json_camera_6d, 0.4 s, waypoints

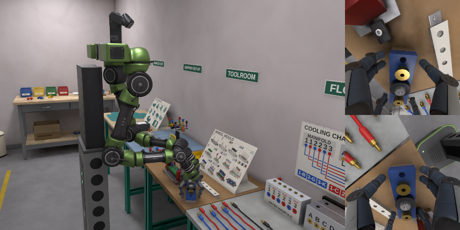R 100 435 1449, -3 97 24, -100 -5 8, 73, tips 0 -45 145, 12 44 147, -12 44 147. L 111 402 1589, -3 97 24, 100 5 -8, 73, tips 0 45 145, 12 -44 147, -12 -44 147. Base. Camera 1660, 2 -97 -24
{"right": {"position": [0.100, 0.435, 1.449], "rotation": [-0.092, 0.233, -0.968, -0.995, -0.047, 0.083], "gripper": 0.073, "thumb": [0.000, -0.045, 0.145], "index": [0.012, 0.044, 0.147], "middle": [-0.012, 0.044, 0.147]}, "left": {"position": [0.111, 0.402, 1.589], "rotation": [0.085, -0.233, 0.969, 0.996, 0.048, -0.076], "gripper": 0.073, "thumb": [0.000, 0.045, 0.145], "index": [0.012, -0.044, 0.147], "middle": [-0.012, -0.044, 0.147]}, "base": [0.000, 0.000, 0.000]}

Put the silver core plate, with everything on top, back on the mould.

{"right": {"position": [0.099, 0.460, 1.456], "rotation": [-0.092, 0.232, -0.968, -0.996, -0.040, 0.085], "gripper": 0.073, "thumb": [0.000, -0.046, 0.146], "index": [0.012, 0.045, 0.147], "middle": [-0.012, 0.045, 0.147]}, "left": {"position": [0.111, 0.429, 1.596], "rotation": [0.086, -0.233, 0.969, 0.996, 0.039, -0.079], "gripper": 0.072, "thumb": [0.000, 0.045, 0.146], "index": [0.012, -0.045, 0.147], "middle": [-0.012, -0.044, 0.147]}, "base": [0.000, 0.000, 0.000]}
